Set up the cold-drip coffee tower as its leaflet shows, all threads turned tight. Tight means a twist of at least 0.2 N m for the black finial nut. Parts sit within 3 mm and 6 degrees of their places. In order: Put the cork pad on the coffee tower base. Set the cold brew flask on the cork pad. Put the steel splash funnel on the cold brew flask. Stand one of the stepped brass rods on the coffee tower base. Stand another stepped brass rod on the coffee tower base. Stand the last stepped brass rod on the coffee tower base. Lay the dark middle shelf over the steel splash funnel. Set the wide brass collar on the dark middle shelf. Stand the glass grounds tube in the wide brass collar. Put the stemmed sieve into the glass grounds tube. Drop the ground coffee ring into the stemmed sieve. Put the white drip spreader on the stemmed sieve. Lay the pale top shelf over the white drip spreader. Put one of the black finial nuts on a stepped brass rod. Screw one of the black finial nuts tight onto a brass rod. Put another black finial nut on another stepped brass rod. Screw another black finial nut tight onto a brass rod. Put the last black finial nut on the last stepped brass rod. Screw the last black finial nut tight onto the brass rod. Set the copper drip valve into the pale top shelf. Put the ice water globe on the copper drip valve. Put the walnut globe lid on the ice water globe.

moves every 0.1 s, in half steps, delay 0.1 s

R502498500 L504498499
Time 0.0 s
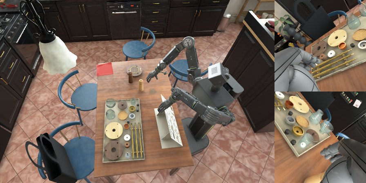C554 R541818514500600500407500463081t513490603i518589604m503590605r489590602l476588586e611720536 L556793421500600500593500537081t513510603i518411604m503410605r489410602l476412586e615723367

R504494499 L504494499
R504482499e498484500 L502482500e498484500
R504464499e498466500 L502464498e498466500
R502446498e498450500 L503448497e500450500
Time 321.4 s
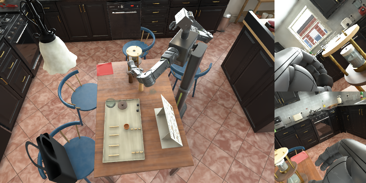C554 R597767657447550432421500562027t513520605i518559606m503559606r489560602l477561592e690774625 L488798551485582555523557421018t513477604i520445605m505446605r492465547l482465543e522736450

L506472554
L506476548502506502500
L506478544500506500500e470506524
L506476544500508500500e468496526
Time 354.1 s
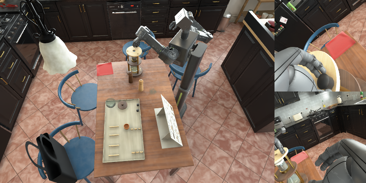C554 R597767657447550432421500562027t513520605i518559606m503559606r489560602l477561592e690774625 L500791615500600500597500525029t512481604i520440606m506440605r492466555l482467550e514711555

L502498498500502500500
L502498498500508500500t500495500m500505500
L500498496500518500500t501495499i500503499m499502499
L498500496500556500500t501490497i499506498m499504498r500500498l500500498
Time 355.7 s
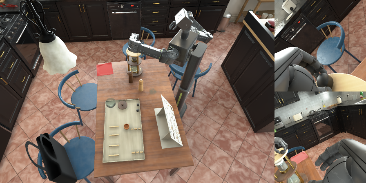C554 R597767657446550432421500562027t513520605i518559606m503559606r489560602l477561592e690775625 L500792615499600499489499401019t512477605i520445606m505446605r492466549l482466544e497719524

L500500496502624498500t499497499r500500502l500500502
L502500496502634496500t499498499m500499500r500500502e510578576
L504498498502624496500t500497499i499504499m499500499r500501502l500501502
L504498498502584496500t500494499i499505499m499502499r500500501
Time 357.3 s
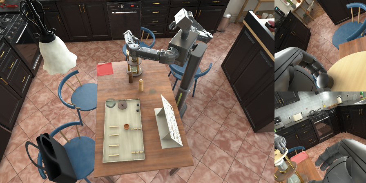C554 R597767657447550432421500562027t513520605i518559606m503559606r489560602l477561592e690774625 L500792615499600499428499431022t511479604i520444606m505445605r492466549l482465545e496738531

L502498496502376498500t501504500i500496500m500496500
L504496498504388498500t500503500e520382494
L504496496504400498500e530384518
L504498494502404500500m500499500r500500502l500500501e526422524
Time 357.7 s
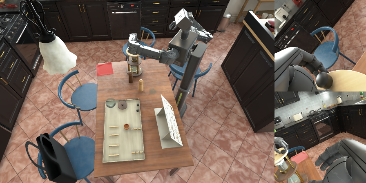C554 R597767657447550432421500562027t513520605i518559606m503559606r489560602l477561592e690775625 L500792615499600499491499400029t512482604i520440606m505441605r492466549l482465545e496723523

L504500496500396500500t501500500m500499500
L500498498502384502500m500499500l501502503
L498496500504374504500m500499500r500500502l500502503
L498494500504370504500e522502576
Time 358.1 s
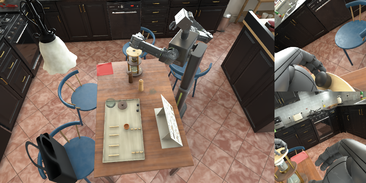C554 R597767657447550432421500562027t513520605i518559606m503559606r489560602l477561592e690775625 L500792615501600498552498414030t512482604i520439606m505440605r492466551l482466547e500713528

L500496500502368504500r500500502
L500496500500368502500l500500502e545496602
L502500498498368502500r500500502e565482612
L502498496498378502500e573478608
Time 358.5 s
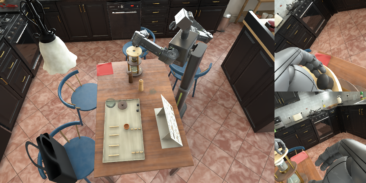C554 R597767657447550432421500562027t513520605i518559606m503559606r489560602l477561592e690774625 L500792615501600501597499476030t513482604i520439606m505440605r492466554l482467549e504713541

L504496496498416502500r500500502
hold
L502498494498486500500
hold
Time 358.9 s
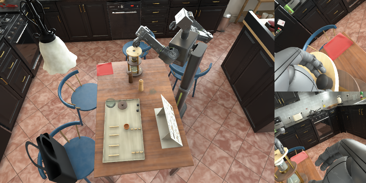C554 R598767657447550432421500562027t513520605i518559606m503559606r489560602l477561592e690774625 L500792615500600500598500522030t513482604i520439606m505440605r492466556l482467550e513710554

hold
Lt500497500i500505499m500503500
L502498500500502500500t500495500i500506499m500505500
L502498498500508500500i500506500
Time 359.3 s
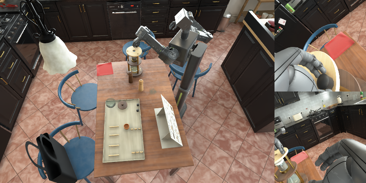C554 R597767657447550432421500562027t513520605i518559606m503559606r489560602l477561592e690774625 L500792615500600500597500523027t513481604i520441605m505441605r492466556l482467550e514711554

L500498496500520500500t500496500m500504500e500490492
L500500496500556500500t501490497i499504499m500504498r500500499l500500499
L502500496500594500500t502479493i498509497m500509496r500500497l501500498e458496432
L502500496502622500500t501482494i498507497m500507497e433518400
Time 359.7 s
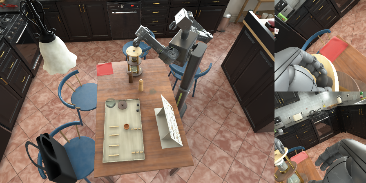C554 R598767657447550432421500562027t513520605i518559606m503559606r489560602l477561592e690775625 L500792615500600499600500503019t513477604i520445605m505445605r492466555l482467550e513709553

L500498494502632500500i499508497m499508497l501500498
L500498494502634500500t500482494i499509497r499500498l500500498
L502498496502634500500t500481493i499510497m500509496r499500498
L502498496502624498500t500478492i498512497m500511496r500500498l500500498e469524422
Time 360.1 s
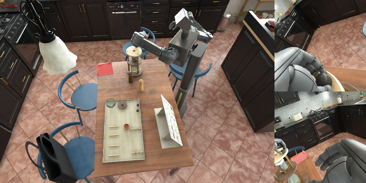C554 R597767657447550432421500562027t513520605i518559606m503559606r489560602l477561592e690774625 L500792615500600499573499432017t514475604i520446605m504445604r492466552l482467547e503711536

L502498496502614498500t500479493r500500498
L500498496502604498500t499481494i499510497m500510497r500500498l501499498e478542456
L498498498504600500500t499483494i499509497m500508497r500500498e472580462
L496498498504600500500t498486496i499507498m500506498r500499498l500499498
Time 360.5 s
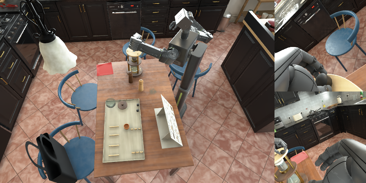C554 R598767657446550432421500562027t513520605i518559606m503559606r489560602l477561592e690775625 L500792615500600498514498401017t514476604i520446605m505446605r492466550l482467545e498715525

L496498496502608498500t498490497i499505499m500504499
L498498496502620498500t498492498i500504499
L502500498502630496500t498493498i500503499m500503499r500499499l500499499
L504500498502636496500t498494498m500503499e519560594
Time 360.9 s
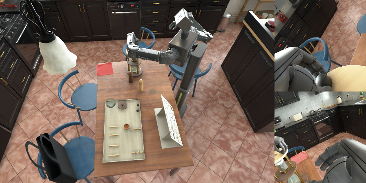C554 R597767657447550432421500562027t513520605i518559606m503559606r489560602l477561592e690775625 L499792615498600499450498413019t513476604i520446605m505445605r492465548l482466543e494733523

Re500498500 L504498498502608496500t498495498i499502499l500499500
L504498498502566496500t498493498i499503499
Lt499489497i499505499m500505498
Lt500484495i499508498m500508497r499499500
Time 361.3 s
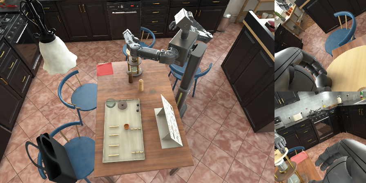C554 R597767658447550432421500562027t513520605i518559606m503559606r489560602l477561592e690775625 L500792615500600501411500454019t512477604i520446605m505445605r492465548l482465543e497740535

Lt500482495m500509497
Lt500483495r500499499
Lt500485496m500508498
L502498498500490500500t500493498i499503499m500504499
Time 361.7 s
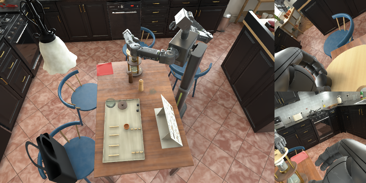C554 R597767657447550432421500562027t513520605i518559606m503559606r489560602l477561592e690774625 L500792615500600500410501456018t512476604i520446605m505445605r491464547l482465543e498740537

L502498498500474500500t500501500i499500500m500500499r500500501
L500498496500444502500i500499500m500499500
Re500500502 L500498496500410502500t500501500i500498500m500498500e482468428
L500498494500386500500t501501500i500497500m500498500
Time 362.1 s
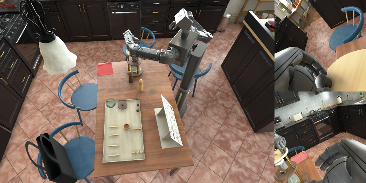C554 R597767657447550432421500562027t513520605i518559606m503559606r489560602l477561592e690774625 L500792615499600500422499438021t512478604i520445605m505443605r492464548l482465543e497740533

L502500496502374500500t501503500i500496500m500497500e494420440
L504498496504380498500t501503500i500497500e508394472
L504496498504392498500t500502500i500497500m500498500r500501500l500500501e528366510
L504496496502404498500r500501501e536380532
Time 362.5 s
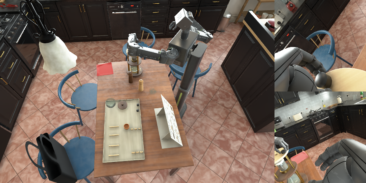C554 R597767657447550432421500562027t513520605i518559606m503559606r489560602l477561592e690774625 L500792615499600499482499402027t512481604i520441605m505440605r492464548l482465543e495727523

L504498494500404500500r500502502l500500502e524436526
L502498496500394500500t500501500r500501504l500502504e506494520
L498498498502380502500l500501503
L496496500504370504500
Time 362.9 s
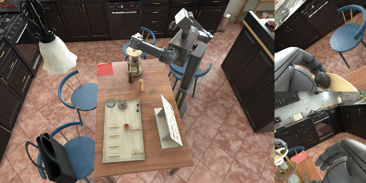C554 R598767657447550432421500562027t513520605i518559606m503559606r489560602l477561592e690775625 L500792615501600498541498409029t512481604i520440605m505440605r492466551l482466546e499714526

L498496500502366504500r500500502l500500501e527500584
L502496500502366504500l500500501e541492602
L502496500500366502500r500500502e555484610
L502498498498366502500r500500502l501501502e575472618
